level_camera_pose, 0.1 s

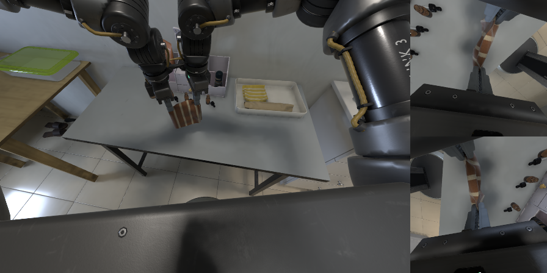R -34 373 396, -5 100 -1, -33 0 94, 4. L -131 373 364, 5 100 1, 33 0 -94, 3. Base. Head -5 58. Camera 553, 0 85 53, 100 0 0
R492593349495600499467500594004 L467593341505600501533500406003 B500500500 E500500

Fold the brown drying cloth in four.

L467593341505600501533500406000 B500500470
